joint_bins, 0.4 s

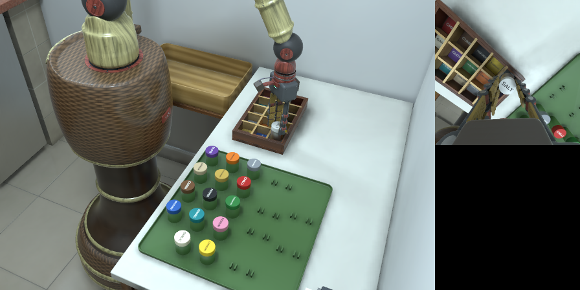R joints -8 25 38 90 0 26 -34, 566 73 828, 0 0 -100, 66 -75 0, 39. Torso joints 262. Camera 763 -1010 1702, -26 70 -66, 94 35 0

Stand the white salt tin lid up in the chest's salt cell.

128 133 131 125 128 122 127 69 128
